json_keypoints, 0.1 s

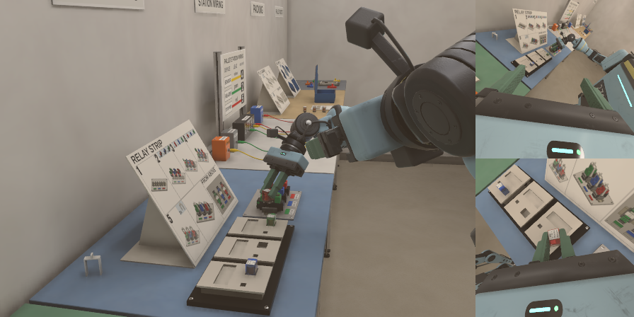R 470 -465 115, 52 46 -72, 67 -74 1, 20. L 416 179 425, 9 -94 -34, -94 -19 29, 110. Base. Camera 565 683 542, -1 -96 -28, -100 2 -3
{"right": {"points": [407.3, -520.3, 200.6, 456.7, -450.2, 114.3, 483.3, -479.6, 114.8]}, "left": {"points": [405.7, 291.9, 465.9, 355.5, 166.9, 444.5, 477.2, 192.1, 406.4]}, "base": [0.0, 0.0, 0.000]}

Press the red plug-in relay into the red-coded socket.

{"right": {"points": [391.5, -548.8, 199.8, 457.3, -495.3, 114.3, 468.2, -512.1, 114.6]}, "left": {"points": [405.8, 292.0, 466.0, 355.6, 166.9, 444.6, 477.3, 192.2, 406.4]}, "base": [0.1, -0.1, 0.000]}
